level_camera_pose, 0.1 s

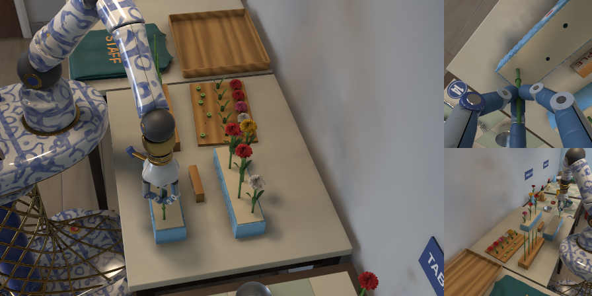R -101 1078 864, 1 100 0, 89 -1 46, 1, tips 0 -8 146, 8 4 146, -7 4 146. Base. Camera 1225, 3 72 70, 100 -4 0
R475770466501600500589499546001t500500500i500500500m500500500 B500500500

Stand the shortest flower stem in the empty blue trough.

R475771466501600500589499546001t500507497i490495494m510494494
